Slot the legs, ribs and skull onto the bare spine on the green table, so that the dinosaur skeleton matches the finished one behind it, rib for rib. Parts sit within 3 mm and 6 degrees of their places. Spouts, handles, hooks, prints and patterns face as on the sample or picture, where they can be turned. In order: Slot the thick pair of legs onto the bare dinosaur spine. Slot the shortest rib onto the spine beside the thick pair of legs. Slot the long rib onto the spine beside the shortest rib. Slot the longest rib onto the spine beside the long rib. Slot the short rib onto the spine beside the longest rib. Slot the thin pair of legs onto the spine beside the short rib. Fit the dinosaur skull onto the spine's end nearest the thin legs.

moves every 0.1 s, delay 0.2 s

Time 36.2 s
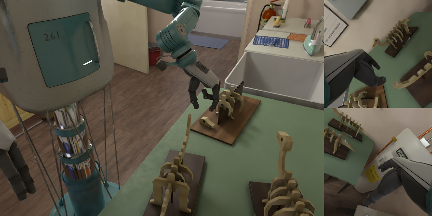C532 R429586326500600500577500436096t515488623i521606624m504606625e349576351 L531598406503600499407503537017t515475624i515431626m507456573e521542488

L529500547500504501500m500500501
L529500547501504500500
L528500548501505500500
L528500548500505501500e486483541
L529500548500504501500e485483537
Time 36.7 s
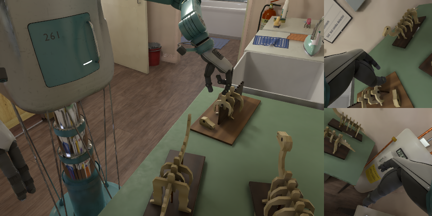C532 R429586326500600500577500436096t515488623i521606624m504606625e349576351 L544598429501600499410501544017t515475624i515431626m506456574e518536515

L529501547500503500500e485486531
L528504547500503500500
L527509546500503501500
L525515543501503501500
L520521533501502500500
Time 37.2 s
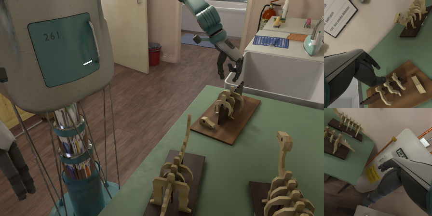C532 R429586326500600500577500436096t515488623i521606624m504606625e349576351 L560598457501600500414501552017t515475624i515431626m506456574e510529534

L513525522500502500500
L506522511500501500500
L502515504
L500508500
hold
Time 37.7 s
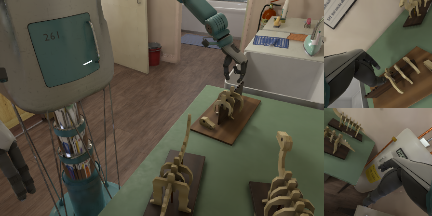C532 R429586326500600500577500436096t515488623i521606624m504606625e349576351 L569609472499600500416500555017t515475624i515431626m506456574e508529537

hold
hold
L501505499
L502510499
L502515499
L502516499t500497500i500504500
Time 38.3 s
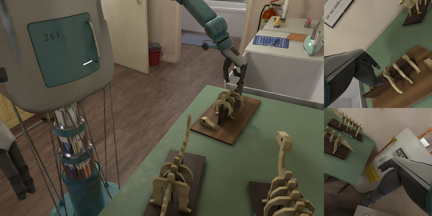C532 R429586326500600500577500436096t515488623i521606624m504606625e349576351 L569611472500600500416500555017t515475624i515431626m506456574e508530536

L500513500500501500500t500495500i500506500
L500508500
L500504500t501495500i501506500
Lt501496500i501506500
Lt500496500i501506500
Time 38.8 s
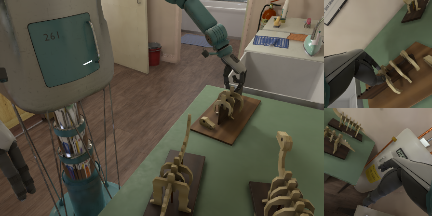C532 R429586326500600500577500436096t515488623i521606624m504606625e349576351 L570618472500600500417500555010t515471624i515435626m506456574e510533533

L500500500t500496500i501506500
Lt500497499i500504498m500500499
Lt501492498i501509497m500500497
Lt501487496i502513495
Lt501487496m500500497
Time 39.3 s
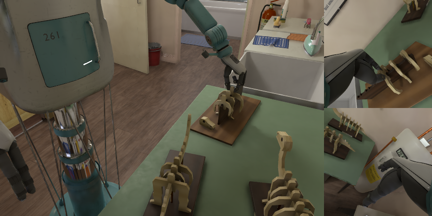C532 R429586326500600500577500436096t515488623i521606624m504606625e349576351 L570618472500600500417500555005t515468625i516441626m506456574e510533533

L500499500t501485496i502513496m500500497
L500493500m500500497
L500485500t501486496m500500497
L499475499
L498466497500499500500i502514495m500500497
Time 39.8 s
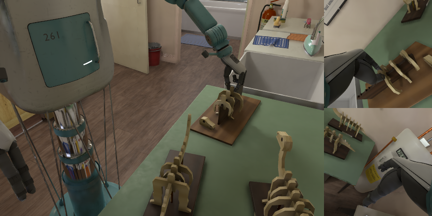C532 R429586326500600500577500436096t515488623i521606624m504606625e349576351 L570618472500600500417500555003t515467624i516441626m506456570e510533534

L494460489
L488458480500498500500
L483464469500497500500m500500497
L479473461500497500500
L478483455500497500500e514503479
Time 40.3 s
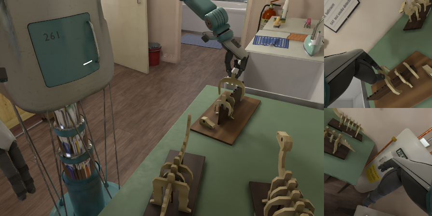C532 R429586326500600500577500436096t515488623i521606624m504606625e349576351 L567600467500600500416500554003t515467625i516441626m506456566e508528537

L478489452500497500500t502487496m500499498e517505472
L479493450500497500500e518507467
L481496450500496501500e518509461
L482497449500496501500e517509456
L483497448500496500500e515508453
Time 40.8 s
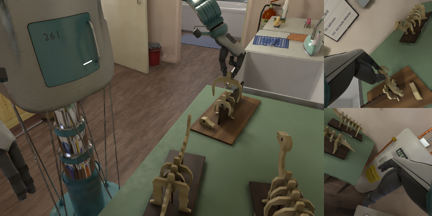C532 R429586326500600500577500436096t515488623i521606624m504606625e349576351 L556590444500600500413500549004t515467625i516441626m506455563e515530526

L484497448500496499500
L483496449500496500500
L482496450500496500500
L480496450500496500500
L477496451500496500500e497502448
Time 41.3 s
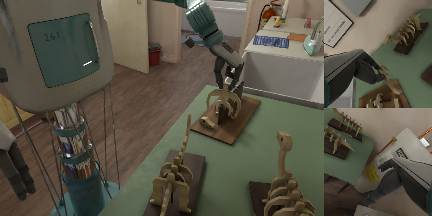C532 R429586326500600500577500436096t515488623i521606624m504606625e349576351 L547589416500600500409500542004t515467625i516441626m506454563e522534501

L474497453499496500500e494500449
L469499456499496499500
L465501460500497499500
L462506464500497500500
L460512468500497500500
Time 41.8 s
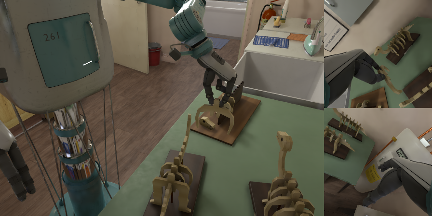C532 R429586326500600500577500436096t515488623i521606624m504606625e349576351 L536587393499600500407500536004t515467625i516441626m506454563e520536473

L461521474500497500500e480511466
L465528480500498500500e481513473
L475531487499498500500
L485531493
L494524498
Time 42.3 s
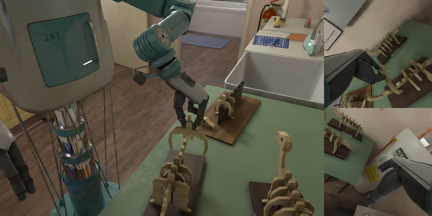C532 R429586326500600500577500436096t515488623i521606624m504606625e349576351 L514595375500600500405500530004t515467625i516441626m506454563e511541453

L498516500
L500507500
hold
hold
L500500500
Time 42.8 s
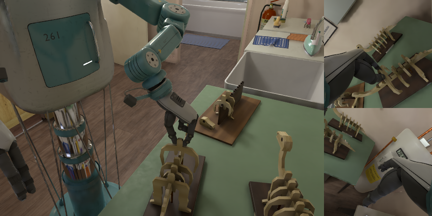C532 R429586326500600500577500436096t515488623i521606624m504606625e349576351 L510606373500600500404500529004t515467625i516441626m506454563e507548451

hold
L500501500
L500503501500499499500
L500507501
L500511500
L500512500
L499512501
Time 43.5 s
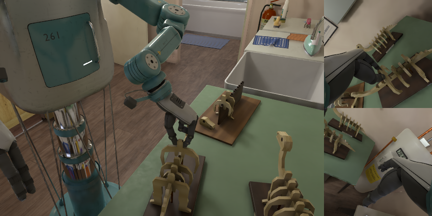C532 R429586326500600500577500436096t515488623i521606624m504606625e349576351 L511608374501600499404501528004t515467625i516441626m506454563e506548451

L500511501
L500512501
L500512500
L500511500
L500510501e499501499
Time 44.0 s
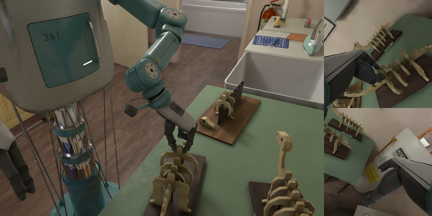C532 R429586326500600500577500436096t515488623i521606624m504606625e349576351 L510613374501600499404501528004t515467625i516441626m506454563e505551451

L500508501
L500505500
hold
hold
L500501501t501490497i502510497
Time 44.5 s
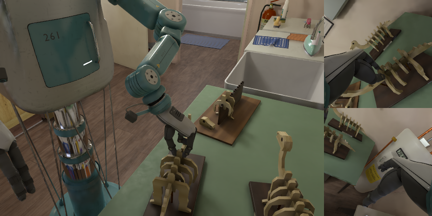C532 R429586326500600500577500436096t515488623i521606624m504606625e349576351 L510617374501600499404501528004t515467625i516442626m506454563e504552451

L500499501t500497499i500503499
L500499501t500501500i500499500
L500498501t500501500i500499500
L500492500t500502500i500498500
L500485500t500502500i500498500
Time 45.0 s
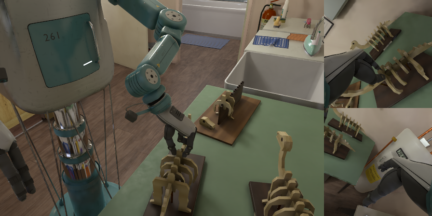C532 R429586326500600500577500436096t515488623i521606624m504606625e349576351 L510616374501600500404501528006t515468625i516440626m506454563e504552451

L502476503t500505500i499494500m500500502
L505470508500501500500t500506500i499492500m500499504
L512468519500502500500m500501505
L519472531501503501500m500502507e525482533
L524479540501504501500m500501505e526484543
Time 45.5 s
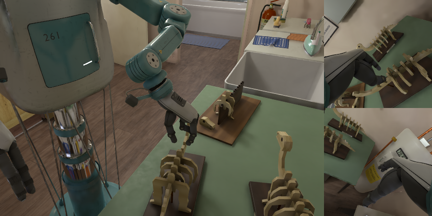C532 R429586326500600500577500436096t515488623i521606624m504606625e349576351 L511607375501600499404501529014t515473625i515434626m506454564e508548453

L526487543500505500500e522488549
L527495545500505500500m500500502e518492552
L527498545501505500500m500500502e513492552
L527500546501505500500e509492553
L528500545500505500500m500500502e505491553
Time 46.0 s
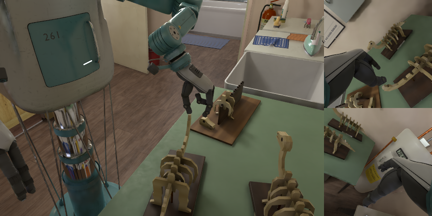C532 R429586326500600500577500436096t515488623i521606624m504606625e349576351 L525597398500600499407501537017t515476625i515431626m506456572e519541476

L527501546500506501500e501491553
L527500545501506501500e497489551
L528500545501505500500e493490550
L528500545500505500500e490490547
L527503546500505500500e488489544
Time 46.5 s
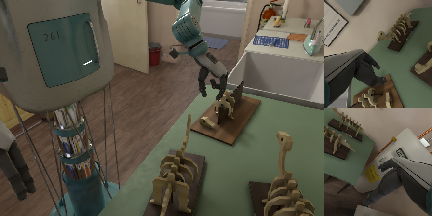C532 R429586326500600500577500436096t515488623i521606624m504606625e349576351 L538597420500600500411500545017t515476625i515431626m507456574e521536504

L527505545500505500500e487489538
L526510543500504500500
L524515540501503500500
L518521530501502500500
L511524519500502500500
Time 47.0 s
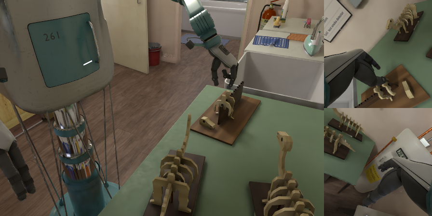C532 R429586326500600500577500436096t515488623i521606624m504606625e349576351 L553600446500600500416500554017t515476625i515431626m507456574e515531526

L505521509
L502514504
L500507500
hold
hold
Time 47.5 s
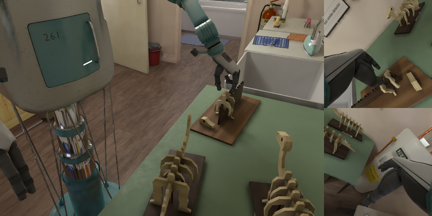C532 R429586326500600500577500436096t515488623i521606624m504606625e349576351 L557610453500600500417500556017t515476625i515431626m507456574e512532530

L500500500
L500501500
L501505500
L501510499
L501515499
L500517499t500496500i500506500
L500514500t500494500i501508500
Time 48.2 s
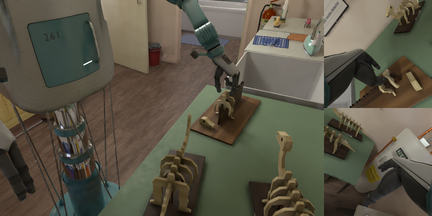C532 R429586326500600500577500436096t515488623i521606624m504606625e349576351 L557612453500600500417500555017t515476625i515431626m507456574e513534529

L500509500i501508500
L500505500t500495500i501508500
Lt500495500i501508500
L500500500500499500500t500495500i501508500
Lt500497499i501506498
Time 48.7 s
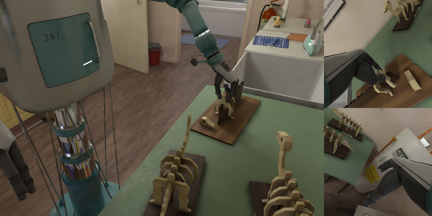C532 R429586326500600500577500436096t515488623i521606624m504606625e349576351 L557619453500600500417500556007t515470625i516439626m507456574e513536527

Lt500492497i501510496m500500498
Lt501487495i502514494m500500497
Lt501485495
Lm500500497
L500498500m500500497
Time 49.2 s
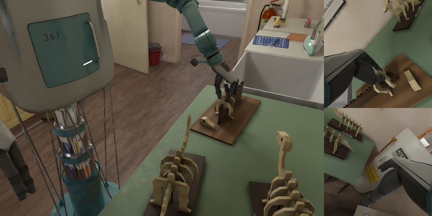C532 R429586326500600500577500436096t515488623i521606624m504606625e349576351 L557619453500600500416500555005t515469624i516443626m507456572e513536527

L500492500m500500497
L500484500m500500497
L498473497
L495466492t502487496m500500497
L488467478500498500500e505491494
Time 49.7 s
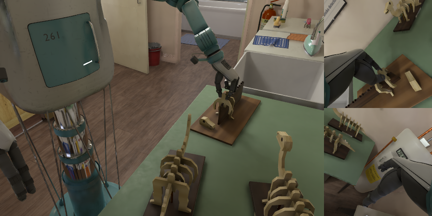C532 R429586326500600500577500436096t515488623i521606624m504606625e349576351 L558615453500600500416500555004t515468624i516443626m507456568e513535528

L481472464500496501500
L478479453500496500500m500500497
L479487449500495500500
L483491446500494500500
L486494445500494500500
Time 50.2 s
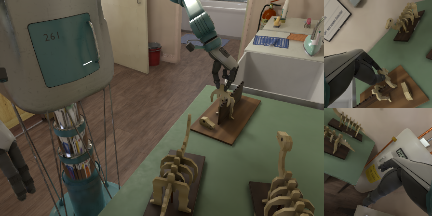C532 R429586326500600500577500436096t515488623i521606624m504606625e349576351 L550600439500600500414500551004t515468624i516443626m507456565e516533522

L486495444500494500500e509505443
L485495445500494500500
L483494447500494500500
L478496449500494500500
L471498453500494499500
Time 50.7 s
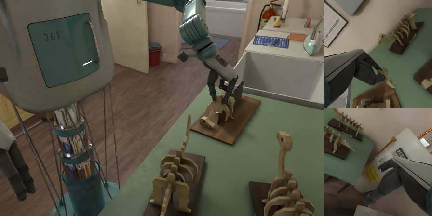C532 R429586326500600500577500436096t515488623i521606624m504606625e349576351 L542597410500600500409499541004t515468624i516443626m507456563e522537493

L464501457500494499500e487505450
L458506465499495500500e485506456
L456511473499496500500e483509463
L461517482500497500500
L470521488500498500500
